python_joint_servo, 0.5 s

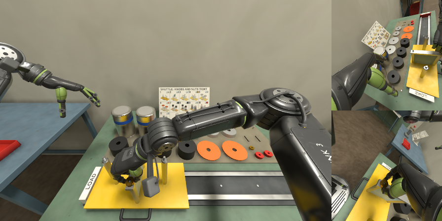R joints 104 14 -96 119 89 -44 19, 279 120 229, -1 3 -100, -1 100 3, 12, tips 13 28 124, 17 64 126, 6 45 69, -10 42 62, -21 41 56. L joints 85 59 -46 76 108 -101 -20, 475 336 373, -19 -15 -97, -64 77 0, 96, tips 15 12 123, 21 -106 124, 4 -106 125, -13 -107 122, -28 -104 102. Torso joints 396. Base. Head 0 34. Camera 112 3 617, 82 0 -57, 0 -100 0
right.servo_j([1.813, 0.251, -1.671, 2.085, 1.559, -0.768, 0.329])
right.gripper.move(0.012)
right.move_thumb(0.013, 0.028, 0.124)
right.move_index(0.017, 0.064, 0.126)
right.move_middle(0.006, 0.045, 0.069)
right.move_ring(-0.010, 0.042, 0.062)
right.move_little(-0.021, 0.041, 0.056)
left.servo_j([1.486, 1.021, -0.805, 1.331, 1.881, -1.767, -0.345])
left.gripper.move(0.096)
left.move_thumb(0.015, 0.012, 0.123)
left.move_index(0.021, -0.106, 0.124)
left.move_middle(0.004, -0.106, 0.125)
left.move_ring(-0.013, -0.107, 0.122)
left.move_little(-0.028, -0.104, 0.102)
torso.move(0.396)
base.move(0.000, 0.000, 0.000)
head.move(0.001, 0.600)

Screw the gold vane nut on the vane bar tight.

right.servo_j([1.814, 0.251, -1.671, 2.087, 1.559, -0.769, 0.332])
right.gripper.move(0.019)
right.move_thumb(0.010, 0.023, 0.124)
right.move_index(0.020, 0.069, 0.126)
right.move_middle(0.006, 0.045, 0.068)
right.move_little(-0.022, 0.041, 0.056)
head.move(0.003, 0.600)
